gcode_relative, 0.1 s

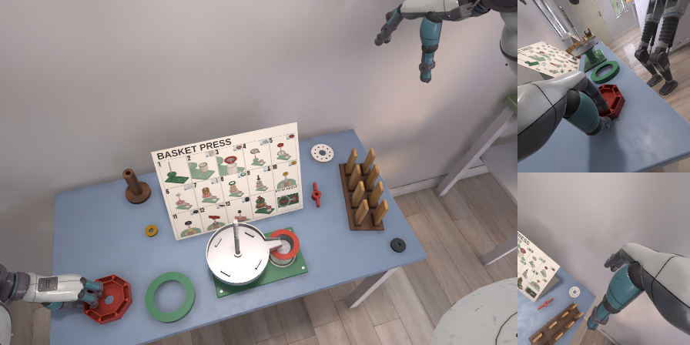R 656 -371 533, 0 0 -100, 100 0 0, 119, tips 21 -14 152, 30 130 154, 6 130 155. L 663 511 28, -10 -14 -99, 19 97 -16, 13, tips 21 -40 153, 29 -73 154, 6 -75 154. Base. Camera 248 231 1018, 48 -28 -83, -48 -88 3

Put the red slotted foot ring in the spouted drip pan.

T2 G91 G1 X-0.8 Y-6.1 Z6.7 A0.0 B0.0 C0.0 S0.0
